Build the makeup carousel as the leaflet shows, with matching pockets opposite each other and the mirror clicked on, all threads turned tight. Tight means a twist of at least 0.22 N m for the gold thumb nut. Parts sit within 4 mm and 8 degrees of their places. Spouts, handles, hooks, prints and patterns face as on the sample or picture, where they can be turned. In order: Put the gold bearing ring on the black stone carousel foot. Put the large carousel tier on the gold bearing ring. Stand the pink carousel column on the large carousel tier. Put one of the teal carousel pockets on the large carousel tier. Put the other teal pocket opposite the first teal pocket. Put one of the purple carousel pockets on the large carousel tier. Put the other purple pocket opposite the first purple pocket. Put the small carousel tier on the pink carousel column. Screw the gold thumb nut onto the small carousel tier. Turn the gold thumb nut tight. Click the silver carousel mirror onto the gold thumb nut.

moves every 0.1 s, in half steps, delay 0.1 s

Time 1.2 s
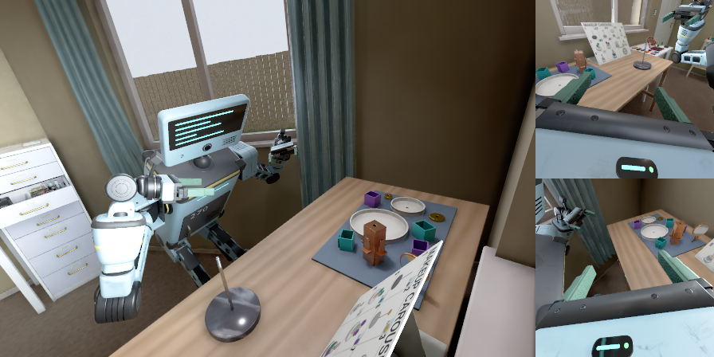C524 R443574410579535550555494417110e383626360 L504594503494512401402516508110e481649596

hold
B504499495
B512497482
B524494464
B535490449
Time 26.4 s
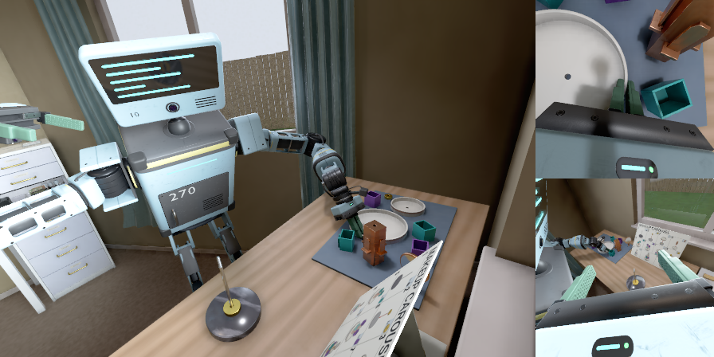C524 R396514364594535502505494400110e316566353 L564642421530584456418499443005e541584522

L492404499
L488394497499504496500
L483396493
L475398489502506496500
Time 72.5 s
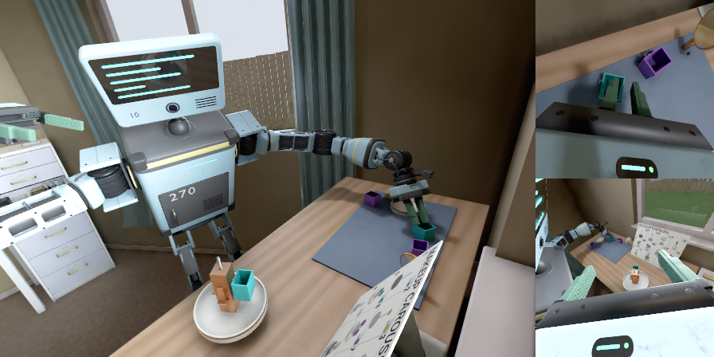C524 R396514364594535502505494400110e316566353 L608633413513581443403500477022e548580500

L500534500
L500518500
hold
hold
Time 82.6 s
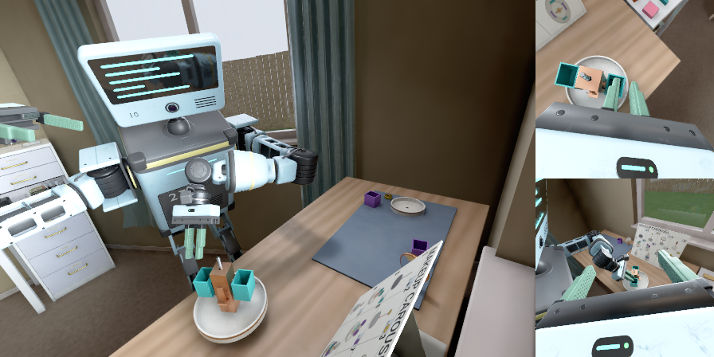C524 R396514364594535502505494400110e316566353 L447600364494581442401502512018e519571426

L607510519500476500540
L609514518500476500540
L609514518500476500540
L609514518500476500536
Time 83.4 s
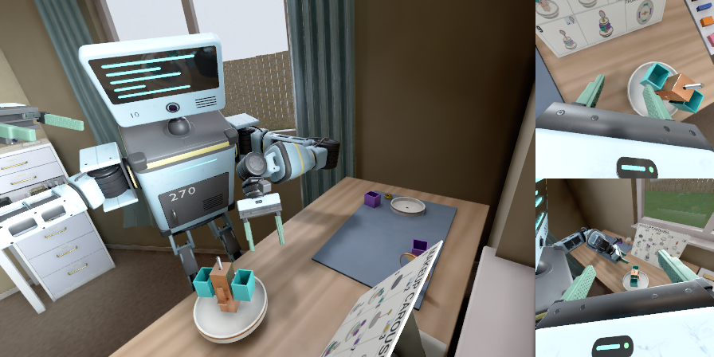C524 R396514364594535502505494400110e316566353 L493605372515581443403501475068e541574454

L607514519500476500500
L609514518500476500500
L609514518500476500500e520496562
L607514519500476500500e516494557
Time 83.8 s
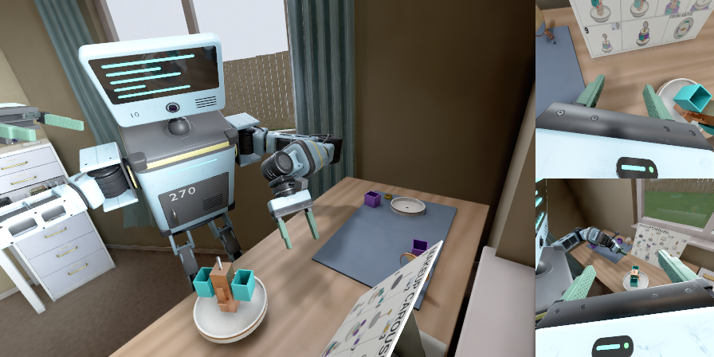C524 R396514364594535502505494400110e316566353 L517608376525581447409501459068e547575468

L608512521500474500500e513496552
L607514522500476500500e508498546
L607512519500476500500e506496540
L607512519500476500500
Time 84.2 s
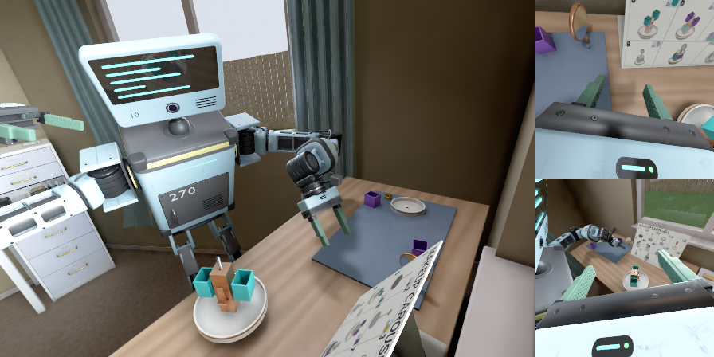C524 R396514364594535502505494400110e316566353 L540611381534581452418500443068e549574479

L607514519500476500500
L608514521499476498500
L607512522499476498500
L607512522502474499500
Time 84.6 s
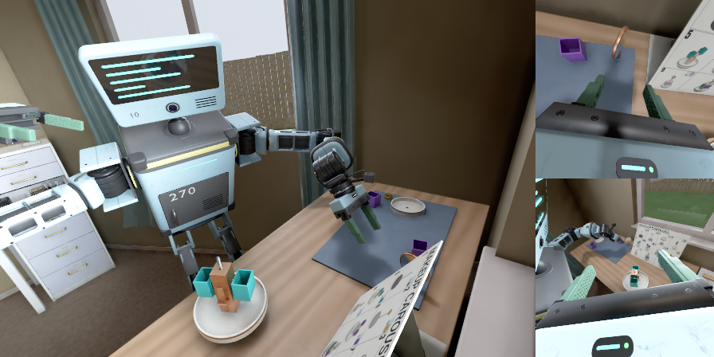C524 R396514364594535502505494400110e316566353 L563614385542581459429500429068e549574484

L607514519502474499500e501496504
L607514519500476500500e500496500
L606514520500476500500e499500496
L597518519499478498500e499504488
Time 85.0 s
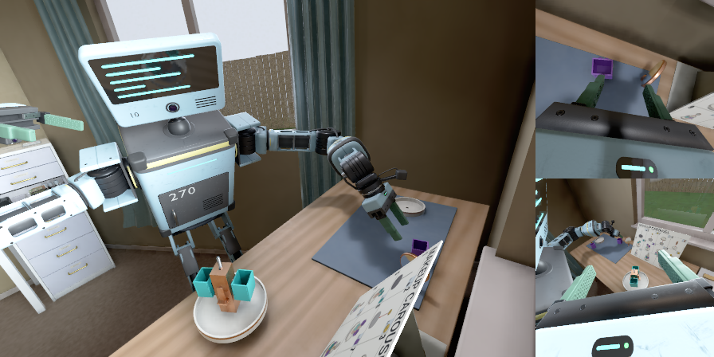C524 R396514364594535502505494400110e316566353 L586617390548581468444500417068e549574484

L583528517499480498500
L551534510500488500500
L522534504500494500500
L506522501
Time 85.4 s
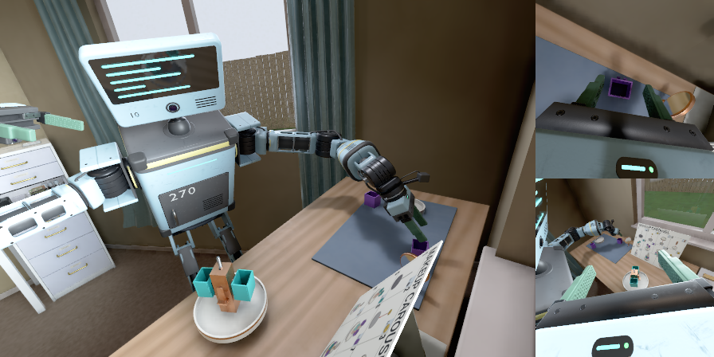C524 R396514364594535502505494400110e316566353 L598624392551581473452501412068e549576482

hold
hold
hold
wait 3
L500518500
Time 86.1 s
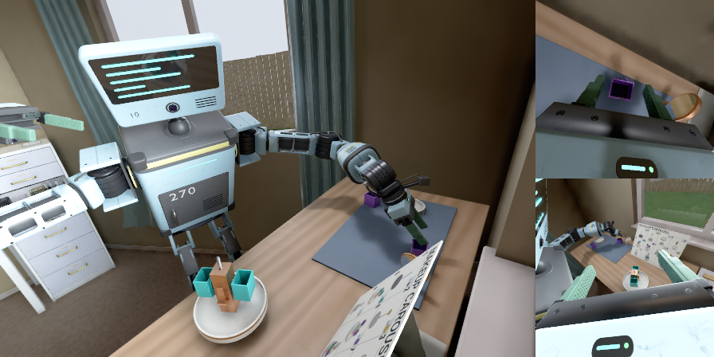C524 R396514364594535502505494400110e316566353 L598624392552581472452500412068e549577482

L500536500
L500548500
L502550499
L500546500
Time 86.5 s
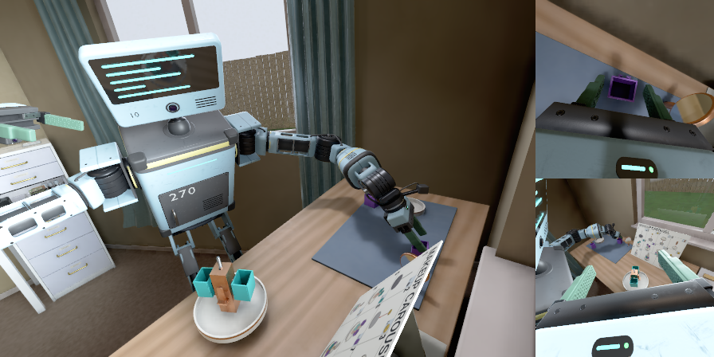C524 R396514364594535502505494400110e316566353 L599634392552581473452501412068e548580481

L500534500
L500518500
L500506500
hold
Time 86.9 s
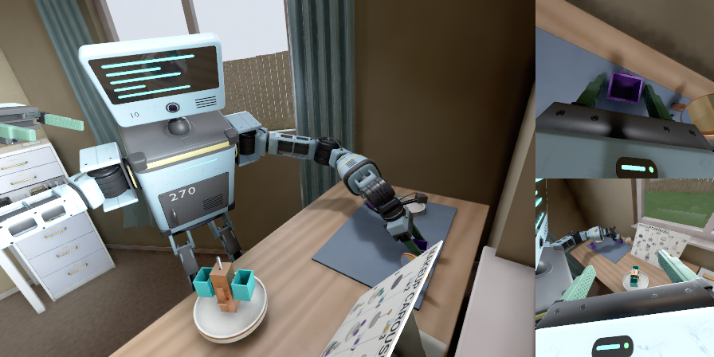C524 R396514364594535502505494400110e316566353 L599638392552581473452501412068e548582480

L500500500500502500495
hold
hold
L500500500500500500495
hold
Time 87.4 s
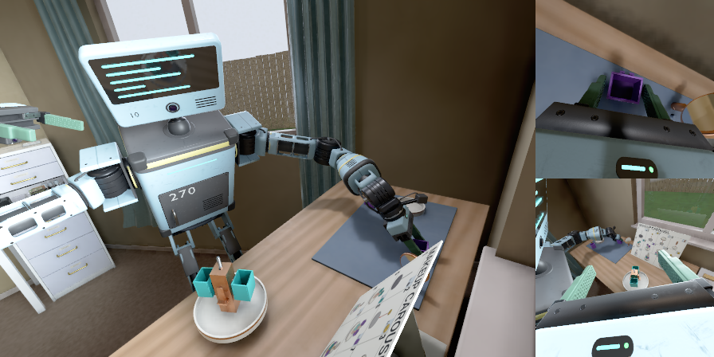C524 R396514364594535502505494400110e316566353 L599638392552581472452501412058e548582480

L500500500500500500495
hold
L500500500500500500495
hold
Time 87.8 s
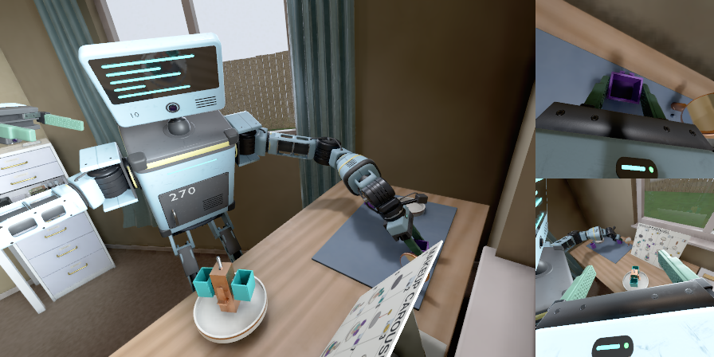C524 R396514364594535502505494400110e316566353 L599638392552581472452501412050e548582480

L500500500500500500495
hold
L500500500500500500495
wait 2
L500480500
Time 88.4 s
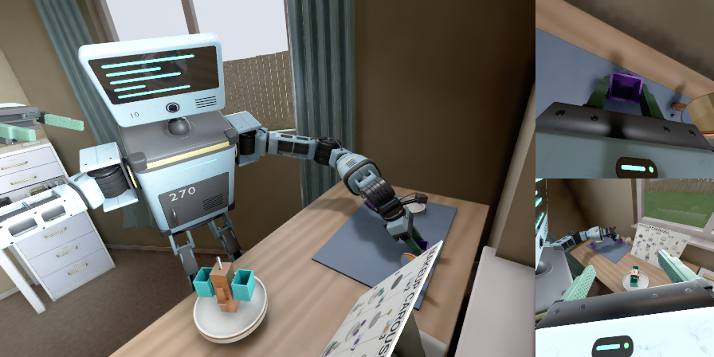C524 R396514364594535502505494400110e316566353 L599638392552581472452501412049e548582480

L496458501
L477438499500504500500
L453434497500512500500
L426444496500518500500e507474527
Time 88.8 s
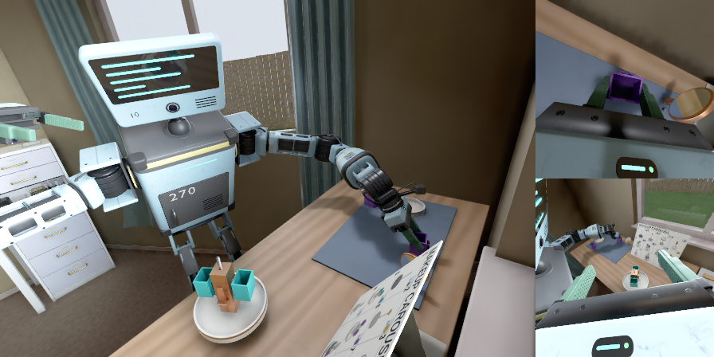C524 R396514364594535502505494400110e316566353 L594627392551581470448501414049e549578484

L408460495500524500500e505478528
L400468495500526500500
L399470496501526502500
L398470495501526502500
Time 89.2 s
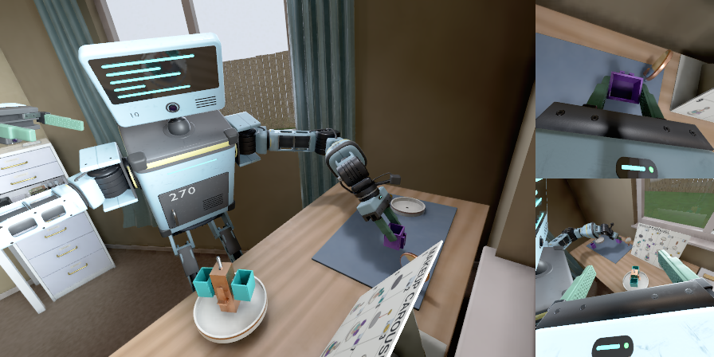C524 R396514364594535502505494400110e316566353 L573619391545581461434501425049e550575489

L397470493500526500500
L397470493500526500500
L398470495501526502500e501486492
L398472492501526502500
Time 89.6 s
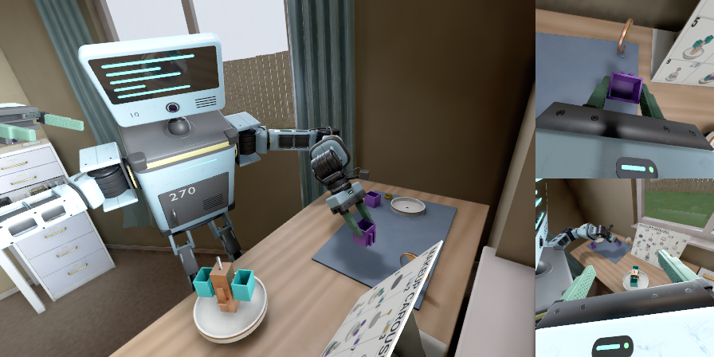C524 R396514364594535502505494400110e316566353 L551612390536581454421501439049e550573490

L397474490500526500500
L396476489500528500500
L396476489500528500500
L395478487501528502500
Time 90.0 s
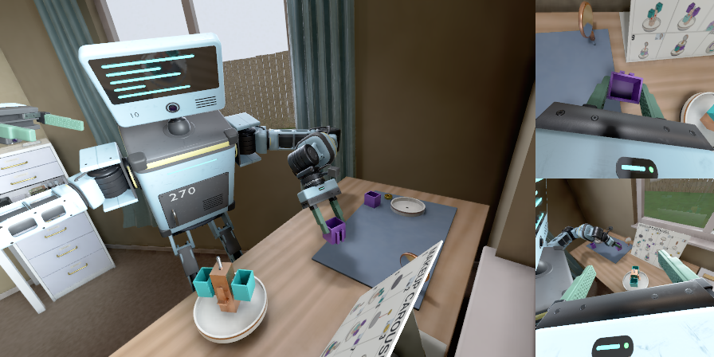C524 R396514364594535502505494400110e316566353 L529607387527581448410501456049e550573484

L396480486501528502500e496496454
L395482484500528500500e493492446
L395482484500528500500e490494438
L394486483500528500500e487498433
